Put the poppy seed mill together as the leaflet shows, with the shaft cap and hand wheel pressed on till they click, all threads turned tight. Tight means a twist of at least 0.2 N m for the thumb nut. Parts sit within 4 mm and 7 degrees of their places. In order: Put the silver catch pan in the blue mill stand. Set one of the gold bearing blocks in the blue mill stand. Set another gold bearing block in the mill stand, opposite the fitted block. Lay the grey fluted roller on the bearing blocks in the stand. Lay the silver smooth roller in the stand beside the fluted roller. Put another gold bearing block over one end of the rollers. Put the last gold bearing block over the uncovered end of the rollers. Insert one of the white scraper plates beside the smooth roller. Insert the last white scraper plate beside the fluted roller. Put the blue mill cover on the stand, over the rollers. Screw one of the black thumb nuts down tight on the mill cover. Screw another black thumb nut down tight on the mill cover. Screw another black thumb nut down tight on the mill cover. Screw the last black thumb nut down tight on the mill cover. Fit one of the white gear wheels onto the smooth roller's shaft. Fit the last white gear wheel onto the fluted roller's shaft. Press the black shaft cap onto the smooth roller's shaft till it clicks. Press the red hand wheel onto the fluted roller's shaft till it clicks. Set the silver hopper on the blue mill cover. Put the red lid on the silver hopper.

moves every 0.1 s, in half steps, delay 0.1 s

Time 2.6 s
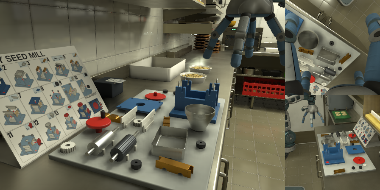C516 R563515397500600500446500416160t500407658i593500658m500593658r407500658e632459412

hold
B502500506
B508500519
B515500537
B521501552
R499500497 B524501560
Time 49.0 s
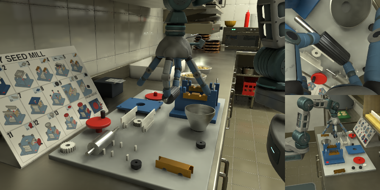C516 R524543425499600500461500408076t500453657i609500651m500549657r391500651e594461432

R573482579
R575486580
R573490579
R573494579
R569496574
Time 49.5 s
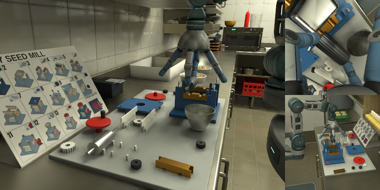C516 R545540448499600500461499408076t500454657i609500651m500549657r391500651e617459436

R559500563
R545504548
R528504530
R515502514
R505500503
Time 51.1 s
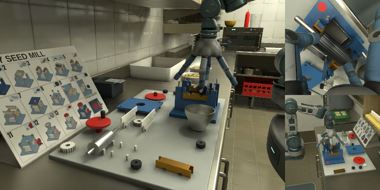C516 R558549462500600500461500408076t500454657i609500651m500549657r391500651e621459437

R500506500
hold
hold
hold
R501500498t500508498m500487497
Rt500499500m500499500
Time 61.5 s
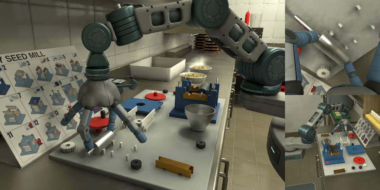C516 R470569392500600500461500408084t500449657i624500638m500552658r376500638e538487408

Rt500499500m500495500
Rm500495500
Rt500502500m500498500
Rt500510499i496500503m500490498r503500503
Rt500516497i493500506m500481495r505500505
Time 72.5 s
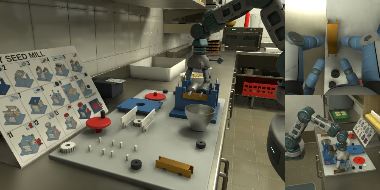C516 R564571513500600500410500456055t500463657i537500658m500537658r463500657e604471465

R500514500
R500504500
hold
hold
hold
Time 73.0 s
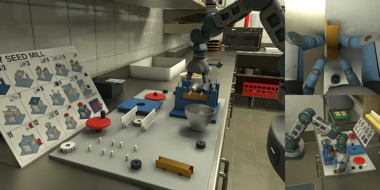C516 R564574514500600500410500456055t500463657i537500658m500537658r463500657e604473465

Rt500505500i495500500m500495500r505500500
hold
Rt500505500i495500500m500495500
Rt500505500i495500500m500495500r505500500
Rt500505500i495500500m500495500r505500500
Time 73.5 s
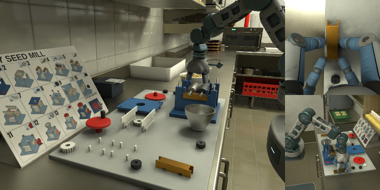C516 R564574514500600500410500456045t500468657i533500657m500532658r468500657e604473465

Rt500505500i495500500m500495500r505500500
Rt500505500i495500500m500495500r505500500
Rt500501500i495500500m500495500r505500500
Rt500501500i499500500m500499500r501500500
Rt500506497i491500496m500491496r509500496
Rt500512495i483500492m500483492r517500492
Rt500516492i477500488m500477488r523500488
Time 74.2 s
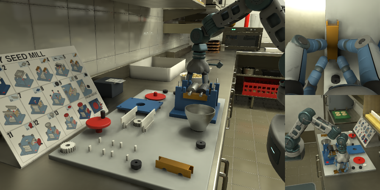C516 R564574514500600500410500456033t500474657i526500657m500526657r473500657e604473465

Rt500510496i485500493m500485493r515500493
R500494500i486500494
R499486497r514500494
R497472491
R494458480500502500500
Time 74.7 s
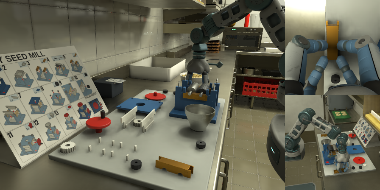C516 R564572513500600500410500456031t500475657i525500657m500525657r475500657e605471464

R488440464t500511495i484500492m500483492r516500492
R482428450t500512495i481500491m500481491r518500492
R478424438500502500500t500514494i479500490m500479490r521500490
R477424433
R476426427498502499500
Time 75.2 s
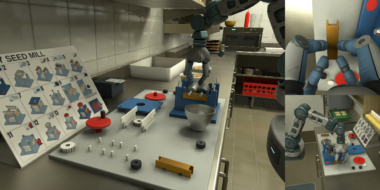C516 R560555501499600501409500458031t500475657i525500657m500525657r475500657e609464452

R474430423498502499500
R471442419498502499500
R470456414498502499500
R467474407498504499500
R467492404
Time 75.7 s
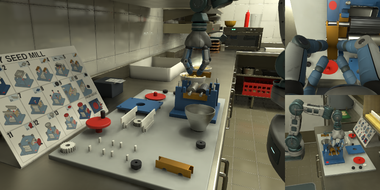C516 R554541482500600501409500459031t500475657i525500657m500525657r475500657e613461443

R467506404498502499500
R467512407498502499500
R472516422
R479516441498502499500
R488514464
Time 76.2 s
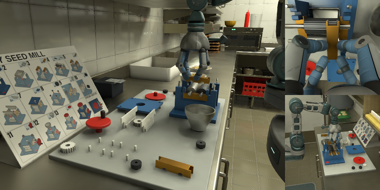C516 R544543457500600501408501462031t500475657i525500657m500525657r475500656e611460437

R496510481
R497504493499500502500
R498500499
hold
hold
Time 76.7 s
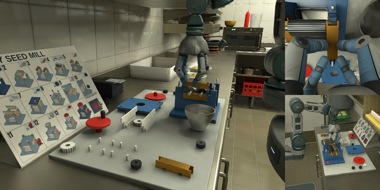C516 R543545453500600500407500462031t500475657i525500657m500525657r475500656e611460437

R502500501
R503502499
R501506498
R500508500
R500508500
R500504500
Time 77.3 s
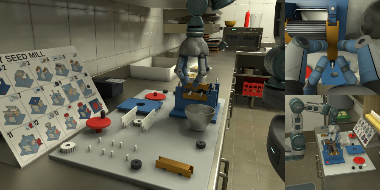C516 R543546453500600500407500462031t500475657i525500657m500525657r475500656e610460437

hold
hold
R502506501
R502512501
R502512501
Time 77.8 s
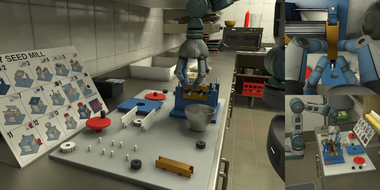C516 R543549453500600500407500462031t500475657i525500657m500525657r475500656e610460437

R500510500
hold
hold
hold
R502500501t500510496i484499493m500484493r515499493
Rt500503499i495500498m500494498r505500498
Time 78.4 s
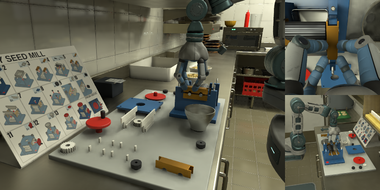C516 R543550453500600500407500462031t500475657i525500657m500525657r475500656e609460437

Rt500499500i501500500m500501500r499500500
Rt500497500i503500500m500503500r497500500
Rt500497500i503500500m500503500r497500500
hold
Rr499500500
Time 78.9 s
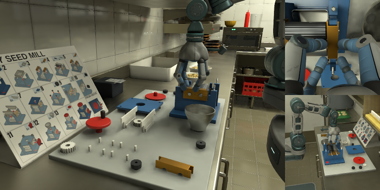C516 R544550453500600500407500463039t500471657i529500657m500529657r471500657e609460437

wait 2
R500496500
R500492500
R500486500m500501500
R498480499t500499500i501500500r499500500
R498480499m500502500
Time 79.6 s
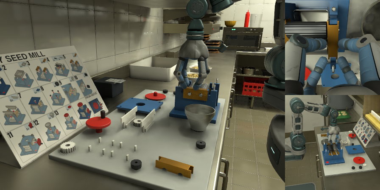C516 R544547453500600500407500463040t500471657i529500657m500529657r471500657e610460437

R500484500t500498500i502500500r498500500
hold
hold
hold
R498494492t500494500i507500500m500507500r493500500
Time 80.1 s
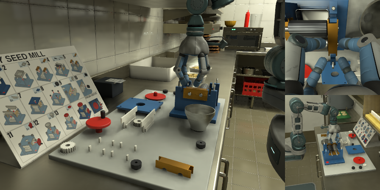C516 R544545453500600500407500462043t500469657i531500657m500531657r469500657e611460437

R496490481
R490490460500502500500
R486496438
R478504416500504500500
R476514401
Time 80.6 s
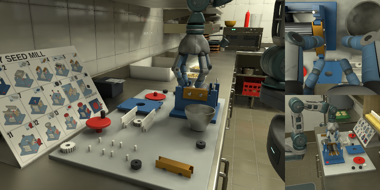C516 R540544440500600500407500464055t500463657i538500657m500537657r462500657e610459435

R473520394500504500500
R475524393
R475524393498504499500
R475524393
R473524394497502501500
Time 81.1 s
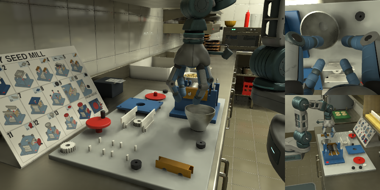C516 R533550412501600501405501467056t500463657i538500657m500538657r462500657e598459430

R473524394499504502500
R475524393499504502500e441512462
R475524393e441516455
R476524394497502501500e441516447
R473524394497504501500e442516446
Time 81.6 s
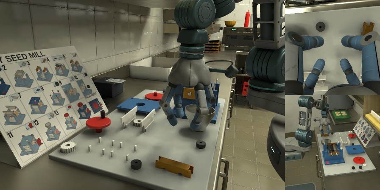C516 R527556387500600501405500470056t500463657i538500657m500538657r462500657e585462421

R476522405e448516444
R482518421499502502500e458516451
R486512445499502502500e472512465
R491508466e484508480
R495502485e494504491
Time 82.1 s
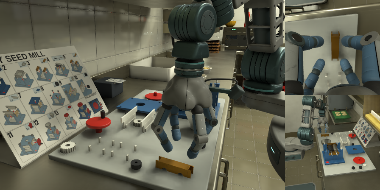C516 R521561365500600500404500473056t500463657i538500657m500538657r462500657e572466407

Re500502500
R500500500
hold
R502502501
R499508502
R499516502
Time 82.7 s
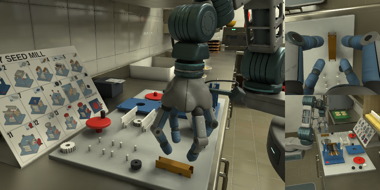C516 R521561364500600500404500473056t500463657i538500657m500538657r462500657e571466407

R501530503
R502542501
R500544500
R500540500
R502528501
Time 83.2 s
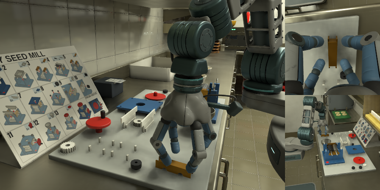C516 R521570364500600500404500473056t500463657i538500657m500538657r462500657e569468405

R500514500
R500506500
hold
hold
hold
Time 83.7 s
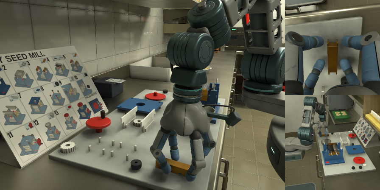C516 R521574365500600500404500473056t500463657i538500657m500538657r462500657e568469403

Rt500504500i495500500m500495500r504500500
hold
Rt500504500m500495500
Rt500504500i495500500m500495500r504500500
Rt500504500i495500500m500495500
Rt500504500m500495500r504500500
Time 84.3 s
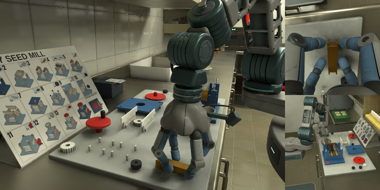C516 R521574365500600500404500473044t500468657i532500657m500531657r467500657e568469403

Rt500504500i495500500m500495500r504500500
Rt500504500i495500500m500495500
Rt500504500m500500499r504500501
Rt500499500i501500500m500501500
Rr504500501
Rr502500500
Rt500507498i490500496m500491497r508500496
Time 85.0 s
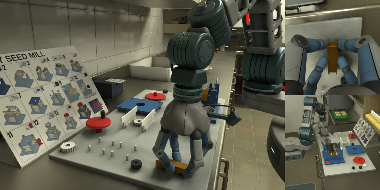C516 R521574365500600500404500473038t500472657i529500658m500529658r473500658e568469403

Rt500513495i481500492m500482492r516500492
Rt500516493i475500488m500476488r523500488
Rt500514494i477500489m500478489
R500494500m500479490
R500490500
R499482509
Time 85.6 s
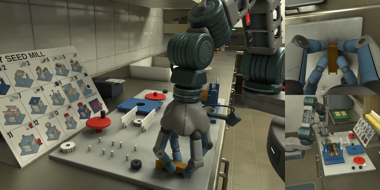C516 R521574365500600500404500473031t500476656i525500657m500526657r476500657e568469404

R500472522500498500500
R502462544
R504458567
R506458585500498500500
R509462596
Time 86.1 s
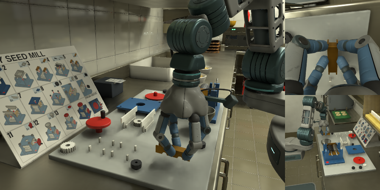C516 R522565376500600500404500471031t500476656i525500657m500526657r476500657e575465414

R510464602502498501500
R512464603
R514462602501498498500
R517462602501496498500
R520462601
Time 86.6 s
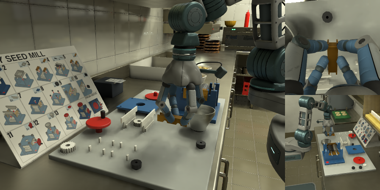C516 R525556400500600500405500470031t500476656i525500657m500526657r476500657e586462425

R525464600502498501500
R531464599
R535462597500498500500
R539462594501498498500
R542462592501498498500
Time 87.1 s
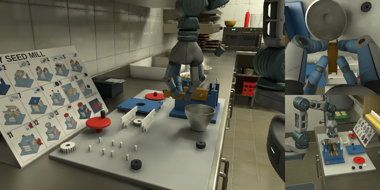C516 R532547427500600499406499467031t500476656i525500657m500526657r476500657e601460433

R548466591503498499500
R552470592502498501500
R555480591500498500500
R557492588501498498500m499480490r520500490
R560504584503498499500e537500510
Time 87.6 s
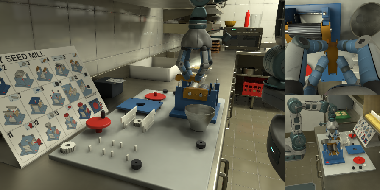C516 R547539454500600499406499465031t500476656i525500657m500526657r476500657e616459436

R563512582503498499500
R559518574502498501500
R544522560500498500500
R531520540m499480490
R517514521m499480490
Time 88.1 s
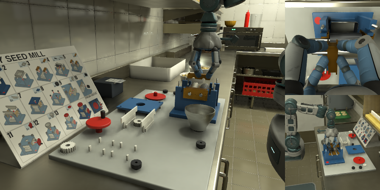C516 R561543472500600499407500463031t500476656i525500657m500526656r476500657e622459438

R506508509m499480490
Rm499480490
R500500500502500501500m499480490
Rm499480490
Rm498480490
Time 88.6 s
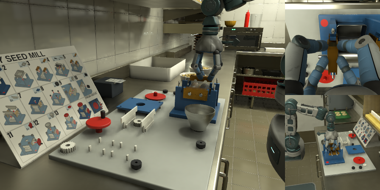C516 R563545475500600500407500463031t500476656i525500657m500526656r476500657e622459439

R500500500m498480490
R501502498m498480490
R501506498m498480490
R501508498m498480490
R500506500m498480490
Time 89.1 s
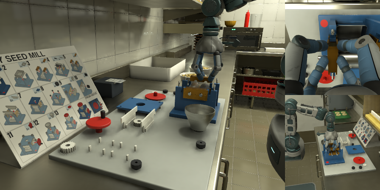C516 R563547474500600500407500463031t500476656i525500657m500526656r476500657e622459439

Ri477501489m498480490
Rm498480490r520501490
Rm498480490r520501490
Ri478501489m498480490r520501490
Ri478501489m498480490r520501490
Ri478501489m498480490r520501490
Rm498480490r520501490
Rm498480490r520501490
Rm498480491r520501490
Ri477501489m498480491r520501490
Ri477501489m498480491r520501490
Ri477501489m498480490r520501490
Ri477501489m498480490r520501490
Ri477501489m497480490r520501490
Rm497480490r520501490
Rm497480490r520501490
Rm497480490r520501490
Rm497480490r520501490
Rm497480490r520501490
Ri477501488m497480490r520501490
Ri477501488m497480490r520501490
Ri477501488m497480490r520501490
Ri477501488m497480490r520501490
Ri477501488m497480490r520501490
Ri477501488m497480490r520501490
Ri477501488m497480490r520501490
Ri477501488m497480490r520501490
Ri477501488m497480490r520501490
Ri477501488m497480490r520501490
Ri477501488m497480490r520501490
Ri477501488m497480490r520501490
Ri477501488m497480490r520501490
Ri477501488m496480490r520501490
R501502498i477501488m496480490r520501490
R499508497i477501488m496480490r520501490
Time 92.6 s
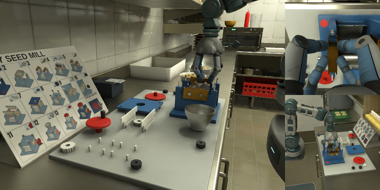C516 R563547474500600500407500463031t500476656i525500657m500525657r476500657e622459439

R499512497i477501488m496480490r520501490
R500510500i477501488m496480490r520501490
R500508500i477501488m496480490r520501490
Ri477501488m496480490r520501490
Ri477501488m496480490r520501490
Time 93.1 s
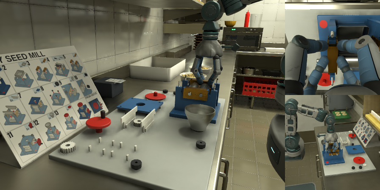C516 R563550474500600500407500463031t500476656i525500657m500525657r476500657e621460439

Rt499513494i477501488m496480490r520501490
Rt499513494i477501488m496480490r520501490
Rt499513494i477501488m496480490r520501490
Rt500508497i486501494m498488495r512501495
Rt500501499i498500499m500498499r502500499
Rt500498500i502500500m500502500r498500500
Rt500497500i503500500m500503500r497500500
hold
R501500498
